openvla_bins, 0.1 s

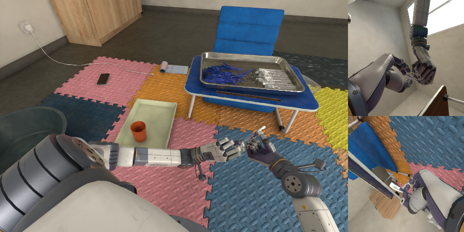R 306 61 624, -33 -86 38, 2 39 92, 0, tips 18 36 106, 19 54 108, 6 45 62, -10 43 56, -22 42 51. L 242 105 607, 87 -47 15, -18 -3 98, 19, tips 15 -30 124, 24 -64 125, 6 -64 125, -10 -40 65, -21 -39 59. Base. Head 42 46. Camera 735, 0 -70 -72

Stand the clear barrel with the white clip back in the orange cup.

128 128 128 128 128 128 0 128 128 128 128 128 128 128 128 128 128 128 128 128 128 128 130 127 128 128 128 128 57 128 128 128 128 128 128 128 128 128 129 128 128 128 129 128 128 128 128 128 128
